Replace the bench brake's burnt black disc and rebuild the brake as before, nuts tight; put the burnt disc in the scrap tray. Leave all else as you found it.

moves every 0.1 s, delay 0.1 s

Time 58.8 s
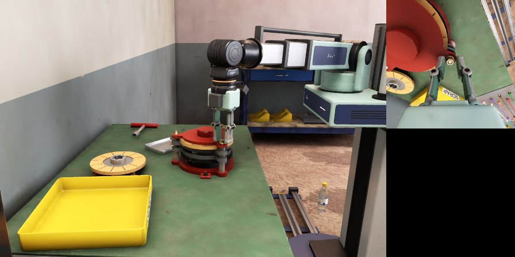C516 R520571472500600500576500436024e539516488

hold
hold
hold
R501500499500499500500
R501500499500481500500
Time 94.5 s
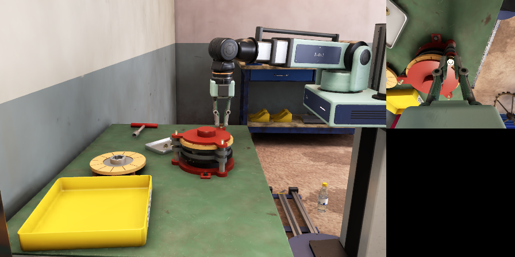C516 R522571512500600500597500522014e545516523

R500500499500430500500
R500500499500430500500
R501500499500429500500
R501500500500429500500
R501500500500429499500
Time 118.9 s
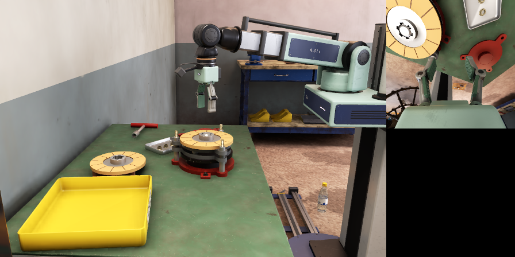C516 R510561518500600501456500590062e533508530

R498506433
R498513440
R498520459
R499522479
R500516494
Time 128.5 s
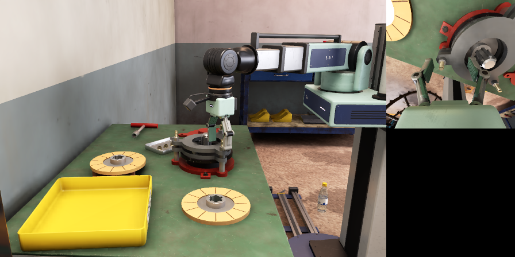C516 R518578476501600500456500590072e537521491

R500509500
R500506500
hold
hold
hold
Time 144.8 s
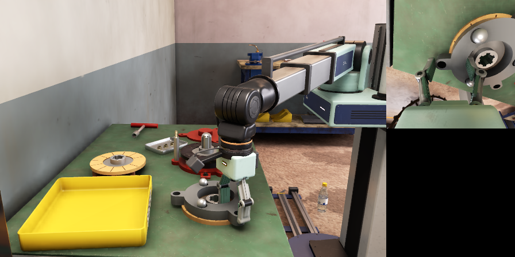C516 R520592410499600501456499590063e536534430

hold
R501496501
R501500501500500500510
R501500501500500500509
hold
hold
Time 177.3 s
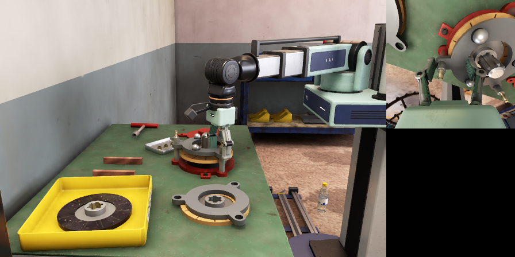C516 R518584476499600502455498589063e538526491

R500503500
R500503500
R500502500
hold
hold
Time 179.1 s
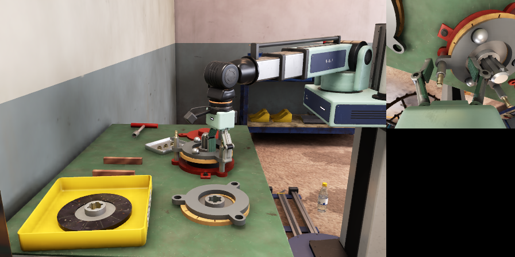C516 R518586476499600501455499589072e538528491

R501500500
hold
hold
R500499500
R500493500
R500485501
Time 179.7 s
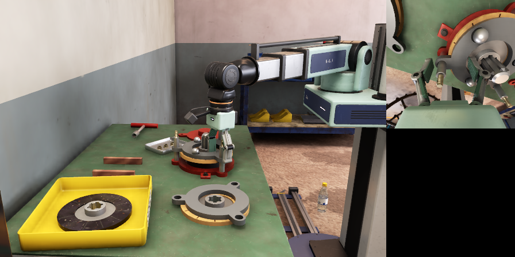C516 R518586476499600502455498589072e538528491

R500472501
R500462501
R500455500
R500454497
R501459484499500499500
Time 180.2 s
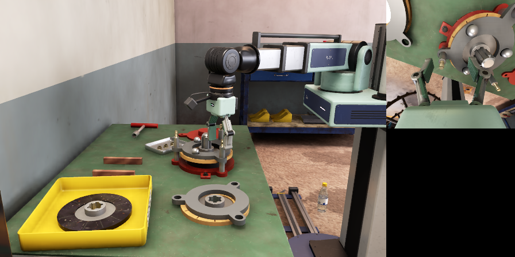C516 R518574476499600502455498589072e538518491

R501466469498500499500
R502479451
R502490440
R502497434
R502500432
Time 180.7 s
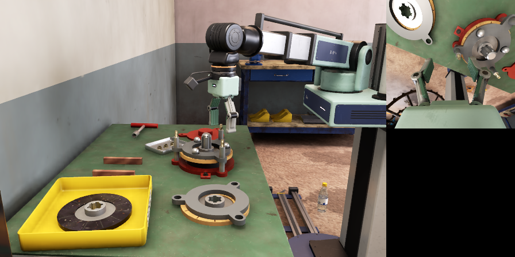C516 R519561462500600500455500589072e537507479

R502502432
R503505432
R502510433
R502517436
R502528441
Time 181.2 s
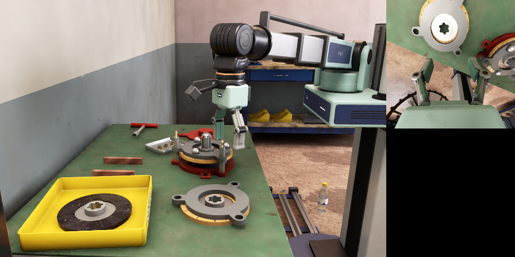C516 R520562433500600500455499589072e536508452

R502538448
R502546460
R501550472500501500500
R501544484
R500533493
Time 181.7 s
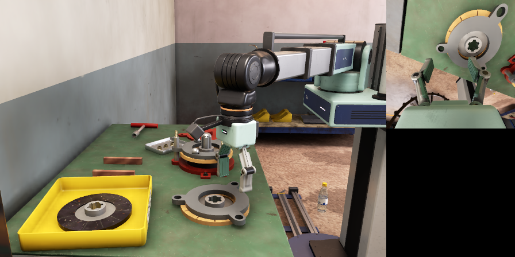C516 R520578412500600500455499589072e536522432

R500518498
R500507500
R500502500
hold
hold
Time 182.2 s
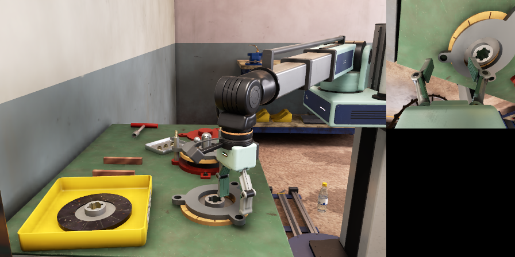C516 R520587411500600500456499590072e536529430

R501506501
R502513502
R502517502
R501517501
R500514500
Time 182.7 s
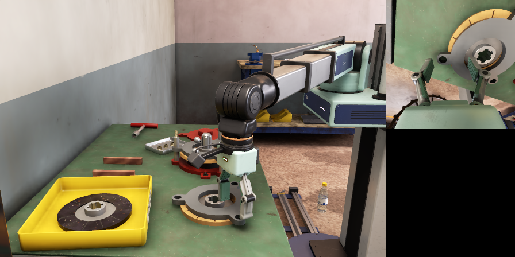C516 R521591411500600500456499590072e536534431

R500511500
R500507500
hold
hold
hold
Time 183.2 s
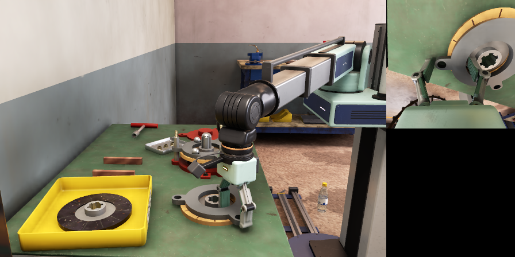C516 R521595411500600500456500590072e536536431

R500500500500500500460
R500500500500500500460
R500500500500500500460
hold
R500500500500500500490
R500500500500500500490
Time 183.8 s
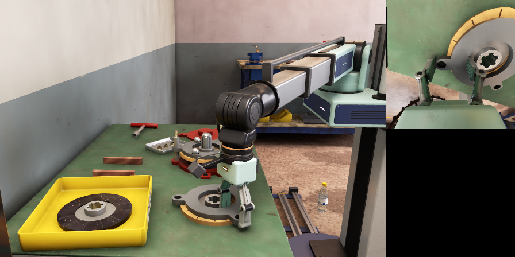C516 R521595411500600500456499590063e536536431

R500500500500500500490
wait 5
R500496500
R500492500
R500484500
R500475501
R500464502
R500452503503500502500
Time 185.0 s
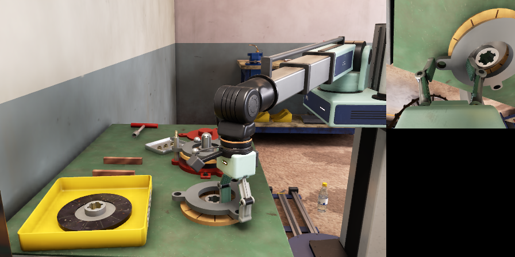C516 R521591411501600498456502590063e536533432

R500444509
R499440518
R499444531
R498452543
R498465554
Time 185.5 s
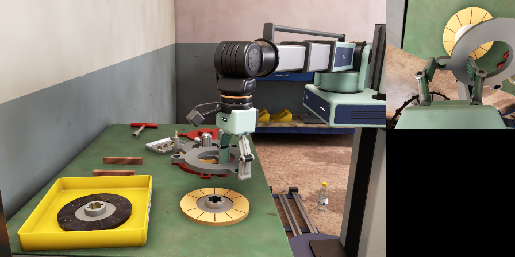C516 R520568418500600499456501590063e536515436

R498477561
R497487565
R498493566503500501500
R498496566
R497497566
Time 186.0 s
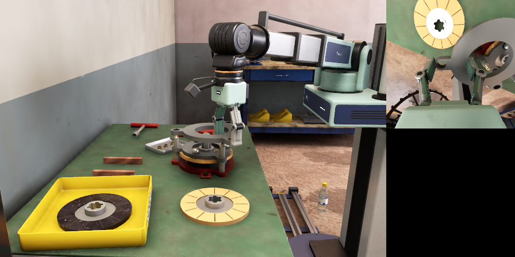C516 R519562444500600499456501590063e536507460

R497497565
R497498564
R498503557
R499509547
R499513530
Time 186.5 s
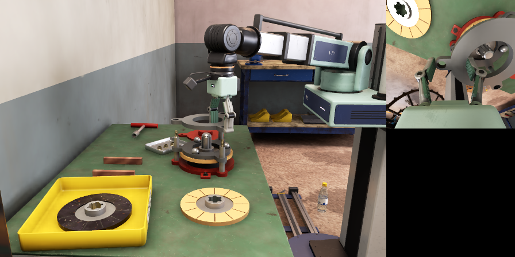C516 R518563471500600499456501590063e537508485

R500513515
R500508505
hold
R500498500
hold
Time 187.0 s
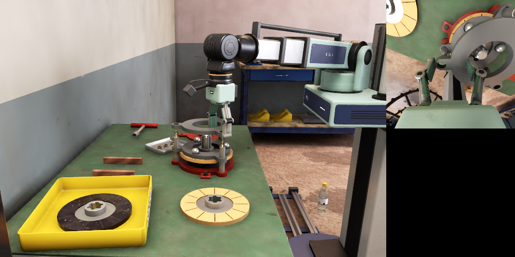C516 R518568476500600499456501590063e538513492

R500497500503500501500
hold
R501499500503500502500
R501501500
R500503500
R500504501
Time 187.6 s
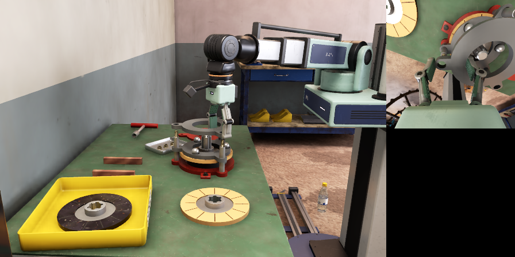C516 R518568476500600500456500590063e538513491

R500504501
R500504501
R500504500
R500504500503500501500
R501504500
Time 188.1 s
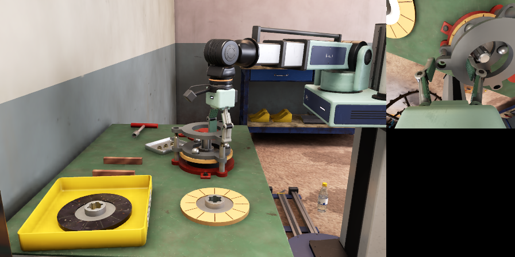C516 R518572476499600500456500590063e538516492

R501504501
R501503501
R500503501
R500503500
R500504500
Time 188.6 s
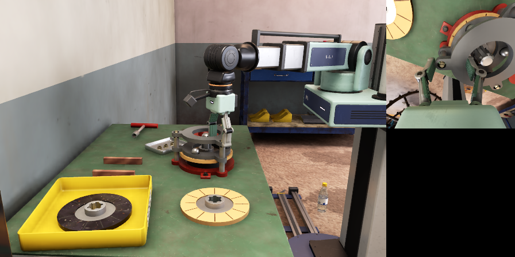C516 R518575476500600501456499590063e538519491

R500504500
R500504501
R500504501
R500504501
R501504500
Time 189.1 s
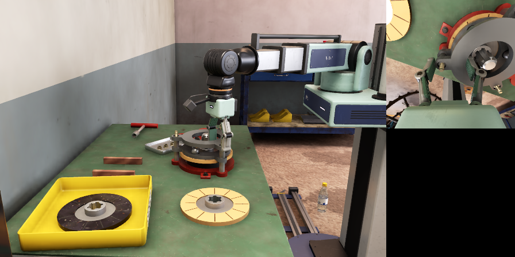C516 R518578476500600501456499590063e538521491

R501504500
R501504500
R500503501
R500501501
hold
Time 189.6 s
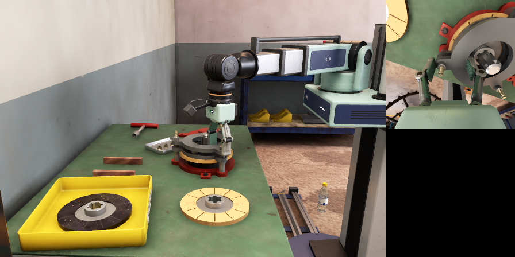C516 R518581476499600501456499590063e538524491

hold
R500501500499500500510
R500501500499500500509
hold
hold
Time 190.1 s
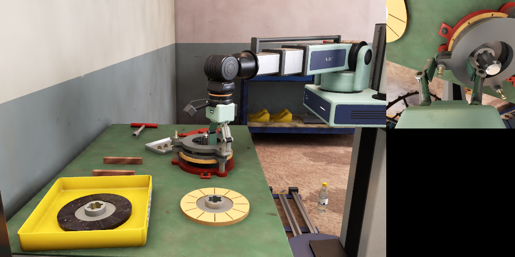C516 R518581476499600500456500590072e538524492

hold
hold
R500495500
R500488500
R500479500
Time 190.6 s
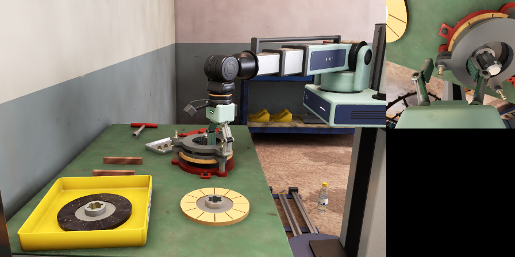C516 R518581476499600500456499590072e538524491

R500471500
R500466500
R500464498
R498466486
R497469471500500499500
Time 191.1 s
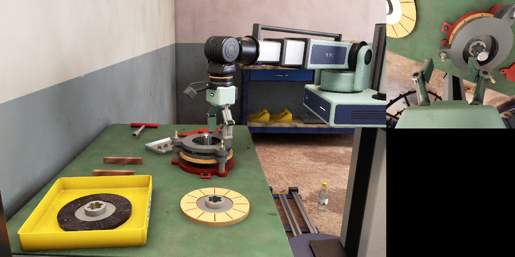C516 R518568476499600500456499590072e538514491

R495479454
R493490443
R492499437
R492504436500500500490
R493511437
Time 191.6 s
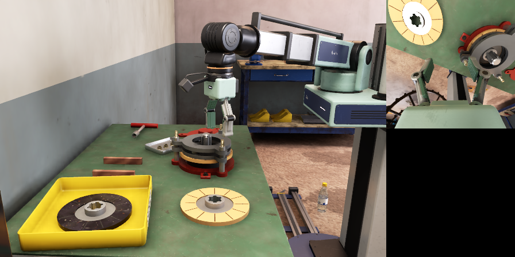C516 R515561455500600501456500590072e534507474

R493519440
R494532447
R494542456
R497549469
R498551480
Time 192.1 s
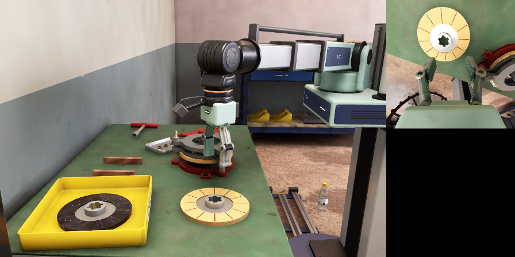C516 R512575430500600501456499590062e529519449

R499543490
R500531495
R500517498
hold
hold
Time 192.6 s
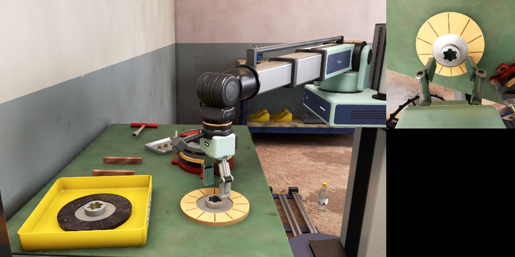C516 R512588428500600500456500590062e529530446

hold
R499505499
R498510498
R498514498
R498513499
R499511500
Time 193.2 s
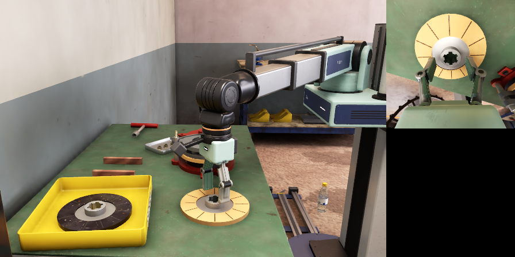C516 R512591427500600500456500590062e528533446

R500509500
R500506500
hold
R500501500
R500500500500500500460
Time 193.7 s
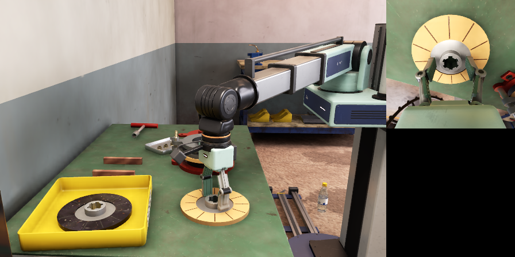C516 R512594427500600500456500590062e528536446

R500500500500500500460
R500500500500500500460
R500500500500500500460
R500500500500500500490
R500500500500500500490
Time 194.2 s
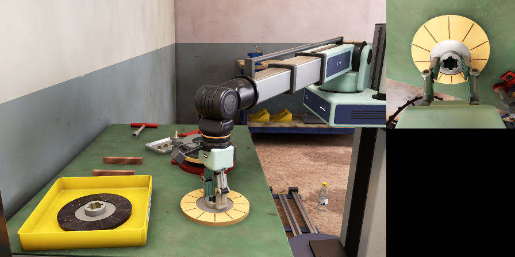C516 R512594427500600500456500590046e528536446

R500500500500500500490
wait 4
R500496500
R500492500
R500484500
R501476500
R500464501
R500455502
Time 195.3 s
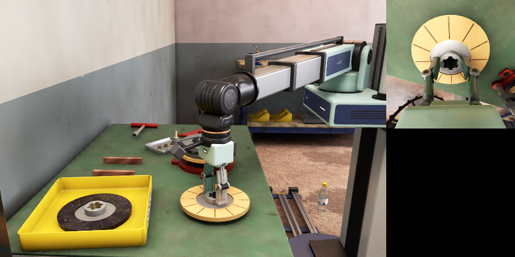C516 R512590427500600500456500590046e528532446

R500445508
R500440516
R499442530
R499450542
R499464555
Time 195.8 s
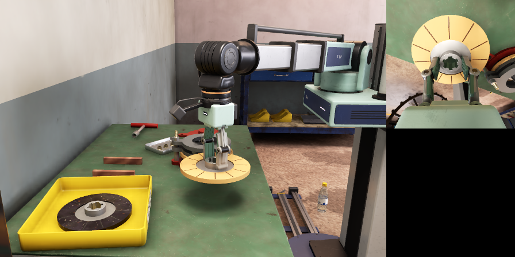C516 R511566434500600500456500590046e528510454

R499476562
R498488567
R498494568
R498498568
R499499569
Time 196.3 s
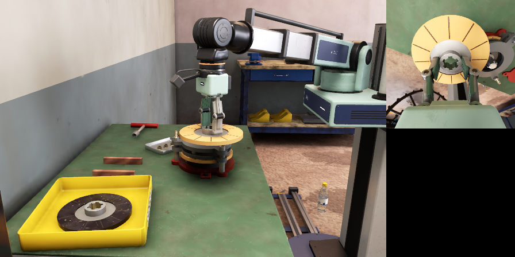C516 R510558461500600500456500590046e530505479

R498499569500501500500
R499500567
R499509557
R499518544
R499523526
